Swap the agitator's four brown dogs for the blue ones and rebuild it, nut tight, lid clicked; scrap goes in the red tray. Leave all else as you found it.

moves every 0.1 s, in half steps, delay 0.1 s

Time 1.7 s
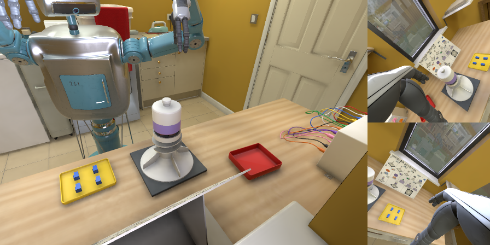C534 R396512385500600500520500402096t515488623i521606624m504606625e325493417 L493528420500600500480500598096t515512623i521394624m504394625e509532489

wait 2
R504502502502500496500
R512504506506500491500
R521506511509502483500e494500499
R528508517515502476500e490500500
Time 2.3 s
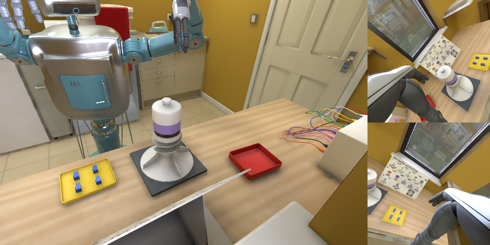C534 R398512386505600503520502402096t515488623i521606624m504606625e325494417 L493528420500600500480500598096t515512623i521394624m504394625e509532489

R534508522520504470500e488502497
R542506529525506463500e485502494
R548502537531508459500e482504493
R551498544539510453500e480506493
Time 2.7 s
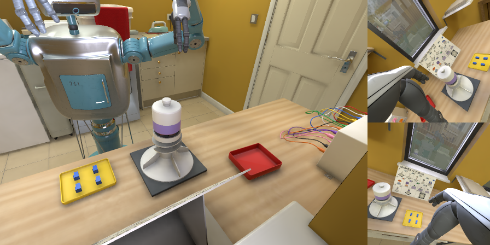C534 R407514392528594518518513403096t515488623i521606624m504606625e322494416 L493528420500600500480500598096t515512623i521394624m504394625e509532489

R552492548547514449500e477506493
R550482553557518446500e476506491
R547468555569520445500e473508491
R543458553579524445500e473510491
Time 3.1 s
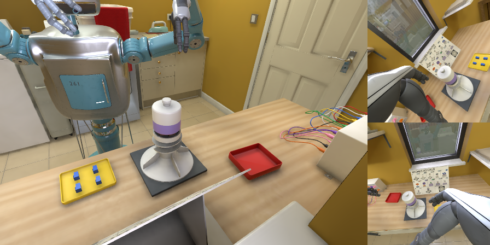C534 R420510404563564543518542411096t515488623i521606624m504606625e318495415 L493528420500600500480500598096t515512623i521394624m504394625e509532489

R537446545590528447500e471510492
R527436532601532448500e468512491
R516428515613534450500e467514490
R505426496622534452500e466514491
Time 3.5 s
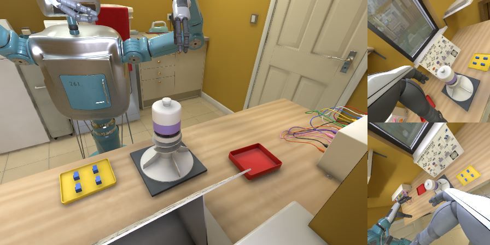C534 R428495413587499548527583452096t515488623i521606624m504606625e312497413 L493528420500600500480500598096t515512623i521394624m504394625e509532489

R494430472630534456500e466514491
R483440451637534459500
R472456431643534460500
R463476415645532460500
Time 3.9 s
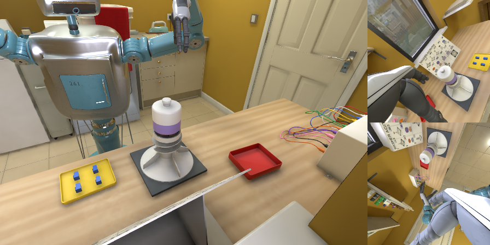C534 R425478401582445483557573538096t515488623i521606624m504606625e302501411 L493528420500600500480500598096t515512623i521394624m504394625e509532489

R456498405647530459500
R447522404643530457500
R443544408637532456500e471522492
R437564414633534457500e474520495
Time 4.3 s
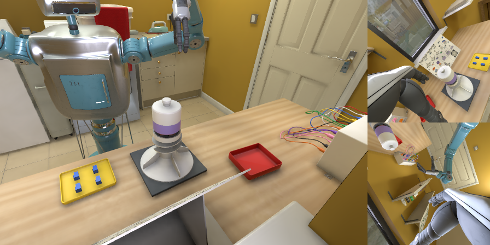C534 R413483378556478420581491559096t515488623i521606624m504606625e296506409 L493528420500600500480500598096t515512623i521394624m504394625e509532489

R433582428627538456500e471522495
R430600440621542458500e475522494
R426610456614546459500e475522494
R423618471607550462500e481522495
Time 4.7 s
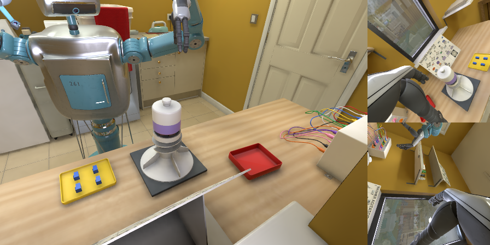C534 R399503366535537414579439506096t515488623i521606624m504606625e291510408 L493528420500600500480500598096t515512623i521394624m504394625e509532489

R420620488597554469500
R417618503588558473500
R416610516577560479500
R417600526569558485500
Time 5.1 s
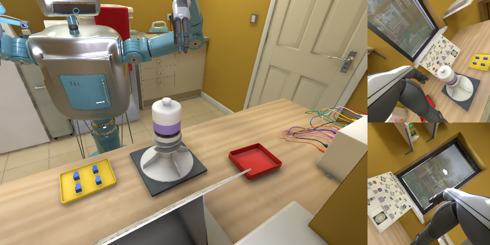C534 R381530365520582446551444434096t515488623i521606624m504606625e286515407 L493528420500600500480500598096t515512623i521394624m504394625e509532489

R419590532558556491500
R422580536549554495500e484516499
R426566538542552499500e490516497
R432554539535548503500e492510499
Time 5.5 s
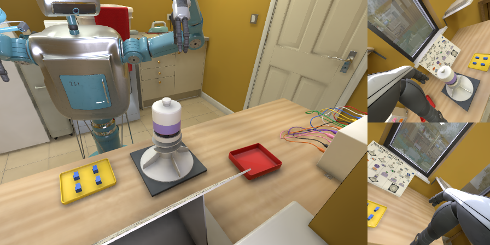C534 R361551375510597480509479403096t515488623i521606624m504606625e281520407 L493528420500600500480500598096t515512623i521394624m504394625e509532489

R438544537528540507500e493508500
R447534533522534506500e494510499
R456526528518528507500e497506500
R464518522512524506500e497504500
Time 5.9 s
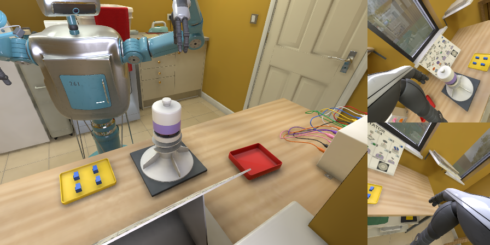C534 R350559382504600495485495401096t515488623i521606624m504606625e280521407 L493528420500600500480500598096t515512623i521394624m504394625e509532489

R474512515508516507500e499504498
R484508509505510504500
R494504505
hold
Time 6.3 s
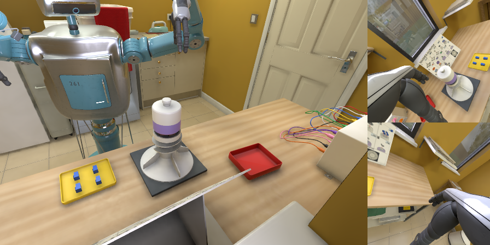C534 R345562385501600500474500403096t515488623i521606624m504606625e279522407 L493529420500600500480500598096t515512623i521394624m504394625e509532489

hold
hold
B501501501
B506505510
B514512524
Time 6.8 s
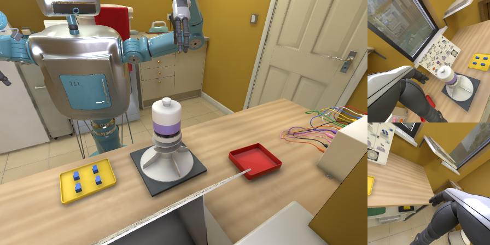C534 R345562385501600500474500403096t515488623i521606624m504606625e279522407 L493528420500600500480500598096t515512623i521394624m504394625e509532489

R505500496501500502500 B522520539
B529528552
R503500500 B535533562
B538536567
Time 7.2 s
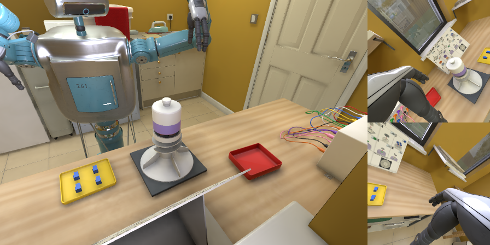C534 R373562374500600500488500401096t515488623i521606624m504606625e310522383 L515528429500600500467500594096t515512623i521394624m504394625e524532502

B538536568
B535534564
B531530557
B526524547
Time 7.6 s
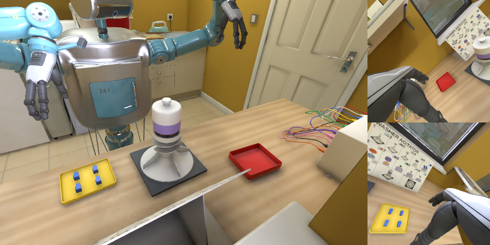C534 R414562366500600500506500400096t515488623i521606624m504606625e344522365 L543529445500600500450500587096t515512623i521394624m504394625e536532516

B519517533
B510509517
hold
hold
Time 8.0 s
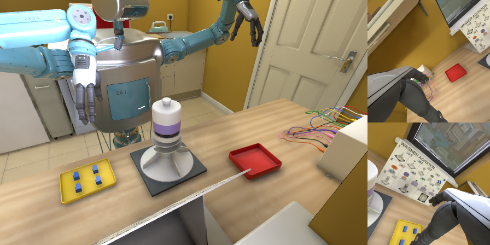C534 R438562364499600500517500401096t515488623i521606624m504606625e369522356 L559529457500600500441500581096t515512623i521394624m504394625e544532527

hold
hold
hold
R500500500
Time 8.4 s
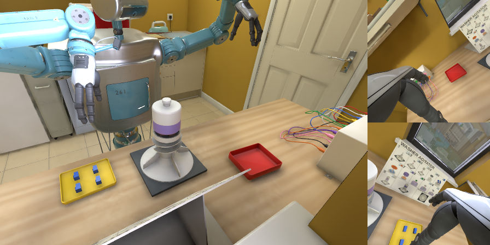C534 R437562364500600500516500401096t515488623i521606624m504606625e368522356 L558529457500600500441500581096t515512623i521394624m504394625e543532526

hold
hold
R499500498 L494504492500502500500
Re494492505 L484506482
L469512466500506500500
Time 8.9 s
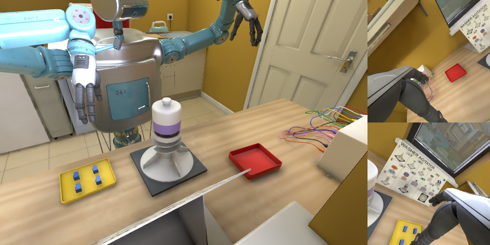C534 R437561364500600500516500401096t515488623i521606624m504606625e368522356 L557529456500600500442500581096t515512623i521394624m504394625e543532526

R499500498 L455518451500508500500
L443522438500510500500
L436524428500512500500
L433526425498514501500
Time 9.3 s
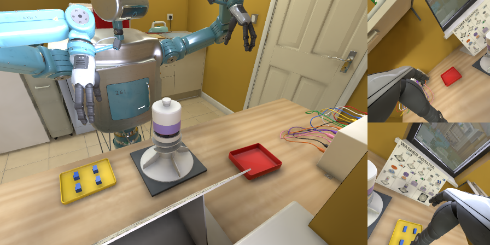C534 R437562364500600500516500401096t515488623i521606624m504606625e367521357 L546533444501600500447500585096t515512623i521394624m504394625e545528520

L433526425498512501500
L434526427500512500500
L433526425500512500500
L433528425498514501500
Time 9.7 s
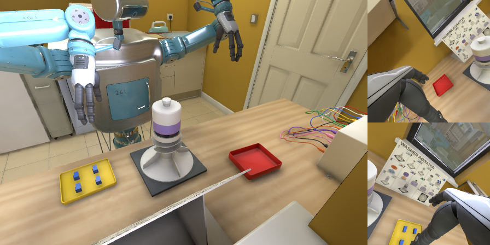C534 R437562364500600500516500401096t515488623i521606624m504606625e367521357 L534538430501600500454500589096t515512623i521394624m504394625e546524512

L434528427498514501500
L434526427498512501500
L433526425498512501500e487474427
L433526425498512501500e483476425
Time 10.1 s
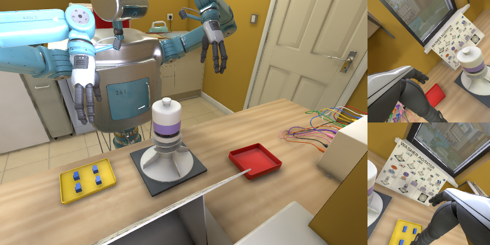C534 R437562364500600500516500401096t515488623i521606624m504606625e367521357 L519544414500600500463500593096t515512623i521394624m504394625e545519497

L434526427500512500500e482482423
L434526427500512500500e477486420
L433526425498512501500e471488419
L433526425498514501500e470494420
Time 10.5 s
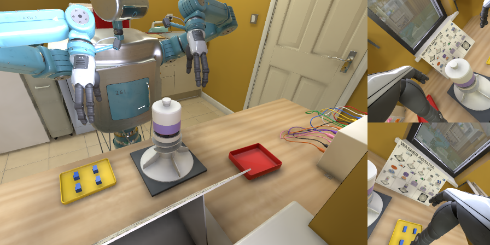C534 R437562364500600500516500401096t515488623i521606624m504606625e367521357 L505549398500600501471499596096t515512623i521394624m504394625e541514480

L434526427497514500500e466498423
L440524435497512500500
R500500500 L450520445498508501500
L465514461500506500500
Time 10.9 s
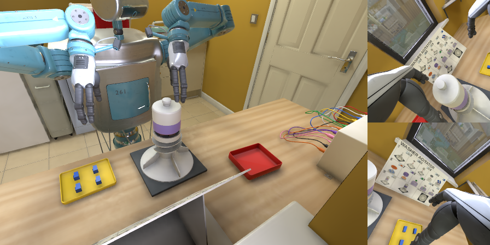C534 R437562364500600500516500401096t515488623i521606624m504606625e367521357 L491555382500600500481500598096t515512623i521394624m504394625e533514463

L477508477500504500500
L490502490
L498500497
hold
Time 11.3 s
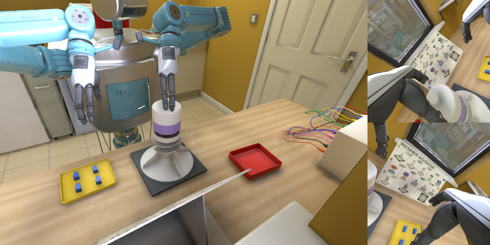C534 R437562364500600500516500401096t515488623i521606624m504606625e367521357 L486557376500600500483500599096t515512623i521394624m504394625e530515456

hold
hold
L501512502
L500524503
L500536503
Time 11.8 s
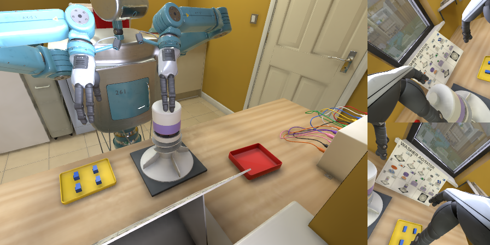C534 R437562364500600500516500401096t515488623i521606624m504606625e367521357 L486559377500600500483500599096t515512623i521394624m504394625e530515456

L501542502
L500538500e505512496
L500528500e503504500
L500516500
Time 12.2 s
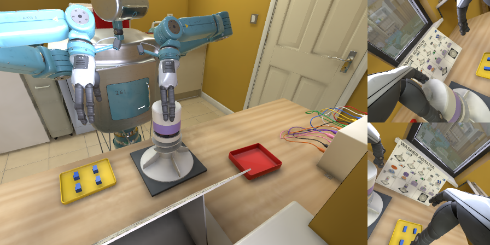C534 R437562364500600500516500401096t515488623i521606624m504606625e367521357 L485567377500600500483500599096t515512623i521394624m504394625e531518455

L500504500
hold
Li500502501m500503500
Li500505501m500505500
Lm500505500
Li500506500m500505500
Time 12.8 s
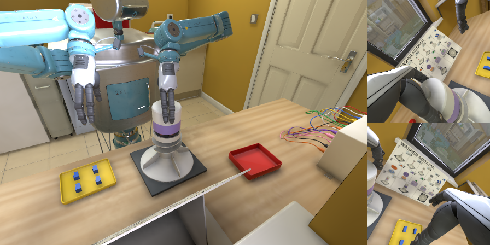C534 R437562364500600500516500401096t515488623i521606624m504606625e367521357 L485568377500600500483500599096t515513623i521397625m504396625e531518455

Li500505500m500505500
Li500505500m500505500
Li500505500m500505500
Li500505500m500505500
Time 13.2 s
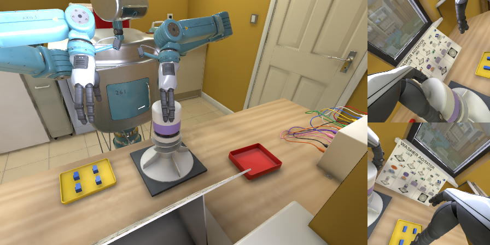C534 R437562364500600500516500401096t515488623i521606624m504606625e367521357 L485568377500600500483500599095t515513623i521404625m504402625e531518455

Li500500501m500505500
Li500499500m500505500
Li500501500m499500500
Lt500483504i500512500m500505500
Lt501465505i499523500m500511499
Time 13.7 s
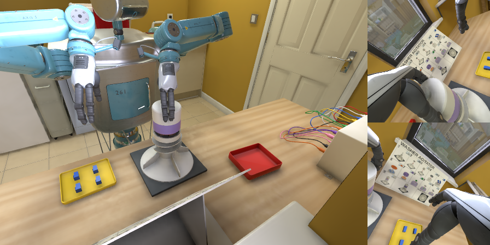C534 R437562364500600500516500401096t515488623i521606624m504606625e367521357 L485568377500600500483500599092t515513623i521405625m504407625e531518455

Lt501452502i499530498m501516498
Li499530498m501516498
Lt502453501i499533497m501519498
hold
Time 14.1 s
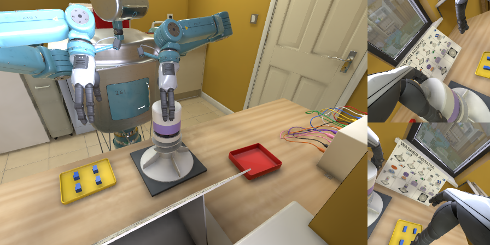C534 R437562364500600500516500401096t515488623i521606624m504606625e367521357 L485568377500600500483500599085t515507624i522407625m504407625e531518455

Lm501520498
hold
L500500500
L500494500
L500486500
L500476500
L499466498
L498460501
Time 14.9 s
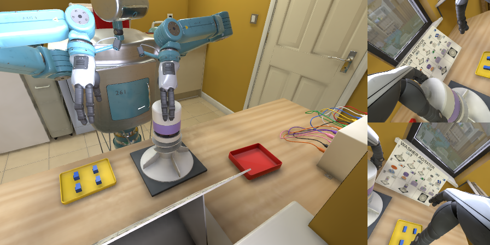C534 R437562364500600500516500401096t515488623i521606624m504606625e367521357 L486566377500600500483500599085t515507624i522407625m504407626e531518456

L500460500
L502460499t501455501i498534497
L498470501
L498484501
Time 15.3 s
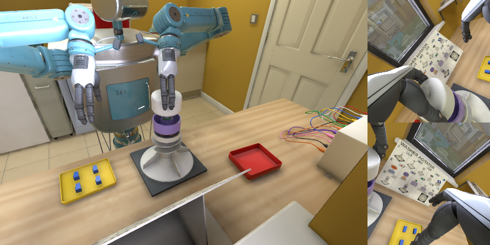C534 R437562364500600500516500401096t515488623i521606624m504606625e367521357 L486557377500600500483500599085t515507624i522407625m504408626e530515456

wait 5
Ri501500500
Ri502500500m501500500
Rm502500500
Ri502500500m502500500
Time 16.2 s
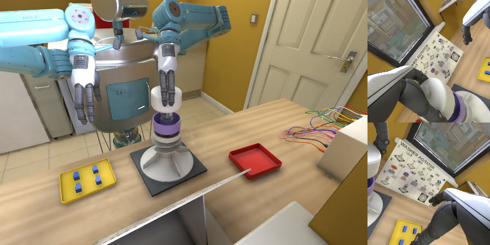C534 R437562364500600500516500401096t515488623i522605624m505606625e367521357 L485555377500600500483500599085t515508624i522407625m504408626e529514457

hold
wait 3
Rt500505501i500492501m500494500 L509498506
Rt500510501i500486501m500489500 L522498513
Rt500512501i500486501m500488500 L543498527t501456501m501519497e529504538
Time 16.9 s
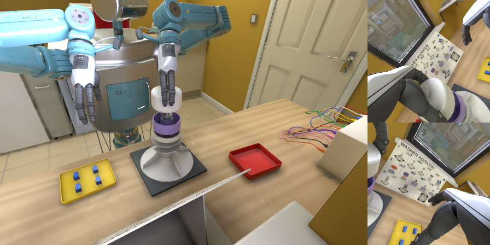C534 R437562364500600500516500401096t515489623i524604625m506605625e367521357 L486555377500600500483500599085t515508624i522407625m504408626e530514457

Rt500513500i500489500m500488500 L560500540e540508555
Rt500512500i500489500m500488500 L576500550e548518569
Rt500512500i500489500m500488500 L585506556e547524575
Rt500513500i500489500m500488500 L587518555
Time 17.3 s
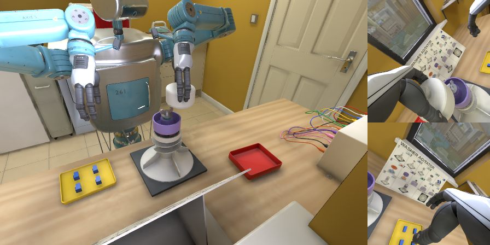C534 R437562364500600500516500401069t515504624i524587626m506590625e367521357 L498555385500600500483500599085t515508624i522408625m504408626e538516468

Rt500512500i500488500m500488500 L583534553
Rt500510500i500488500m500488500 L579550551
Rt500509500i500488500m500488500 L573562547
Rt500509500i500494500m500489500 L565570543
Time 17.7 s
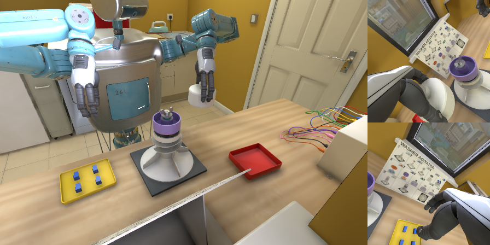C534 R437562364500600500516500401038t515519624i524570626m506573625e367521357 L518564398500600500484500599085t515508624i522408625m504408626e549528488

Rt500509500i500496500m500495500 L561574541500500497500e516544561
Rt500504500m500496500 L561576541e512542562
Rt500501500m500499500 L563574540e508544560
Rt500504499i500496499m500496499 L563576540e504546558
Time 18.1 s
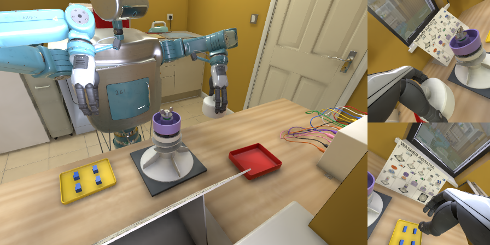C534 R437561364500600500516500401023t515528625i524565626m506566625e367521357 L530578406501600500484500599085t515508624i522408625m504408626e551536498

Rt500502500i500499500m501500500 L562578538502500499500e500540553
L560576540
R501500502m500501500 L556576538
R510502503500496500500i500501500 L547580532
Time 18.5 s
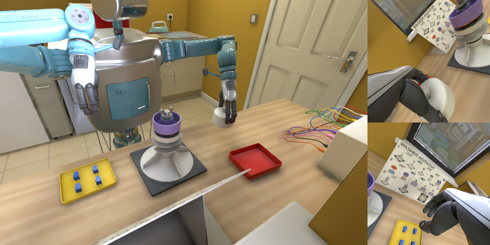C534 R437561364500600500516500401019t515530624i524563626m507564625e367521357 L543594414501600500484500599085t515508624i522408625m504408626e551545510

R521500504500490500500e508488504 L535582523
R539500508500480500500e519480508 L520574513
R558498511500472500500e530484503 L506562505
R574498512500464500500 L502542499
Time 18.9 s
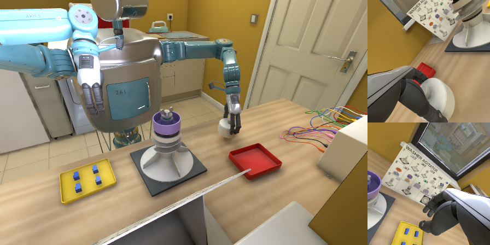C534 R443562365500600500527500404020t515529625i524564626m506564625e372518358 L551613420501600501484500599085t515508624i522408625m504408626e551552514

R582500516500458500500 L499524498t500468503i498526499m501514499
R586500517499456498500 L498512501t500489503i499509501m500505500
R586498517500456497500 Lt500501500i500499500m500499500
R586500517502458499500 Li500499500m500499500
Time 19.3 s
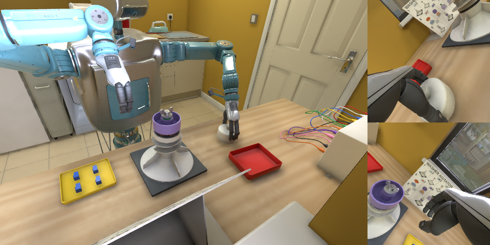C534 R458561368499600500551500414020t515529625i524564626m506564625e380519357 L551618420501600500484500599087t515509624i522407625m504408626e551553514

R586500517500458500500e554506502 Lt501500500i500498500m500498500
R579500515499460498500e548506504 Lt501500500i500498500m500498500
R567500512500466497500 Lt500501499i500494500m500493500
R547500509500476497500 Li500490498m500487499
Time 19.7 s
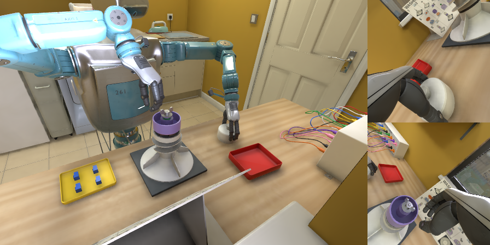C534 R477561372499600500575500434020t515529625i524564626m506564625e392520357 L551618420501600501484500599092t516511623i522404625m504405626e551552514

R528498507500486500500 L500496497t499501500i499492499m500490500
R512498503500494500500 L500488500
L500478500m500499500
L500460500
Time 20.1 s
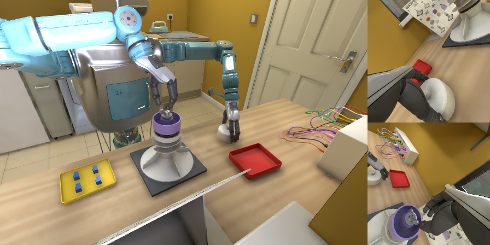C534 R484561373499600500583500444020t515529625i524564626m506564625e397522358 L551617420501600500484500599096t515513623i521394624m504393626e551552514

L499442498
L496428498
L492424496e499474498
L478422487
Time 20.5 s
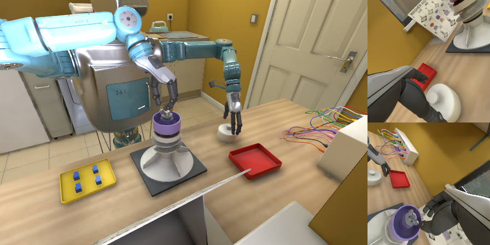C534 R484561373500600500583500444020t515529625i524564626m506564625e397522357 L551606419502600500484500599096t515512623i521394624m504394625e550550515

L460422480500498500500
L451424475500496503500
L448426472
L452436476
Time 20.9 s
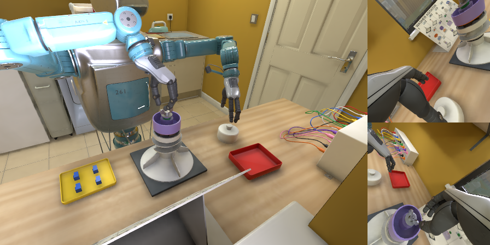C534 R484561373500600500583500444020t515529625i524564626m506564625e396522357 L542587415501600500482500598096t515512623i521394624m504394625e551542509

Re500500500 L460446480500498500500e500468470
L472462486e499476478
L483478491500498500500e499486486
L492492496e499492496
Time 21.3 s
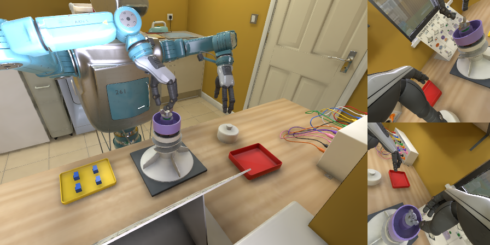C534 R484561373500600500583500444020t515529625i524564626m506564625e397522357 L535577411501600500481500598096t515512623i521394624m504394625e551538505

hold
hold
hold
L502500499
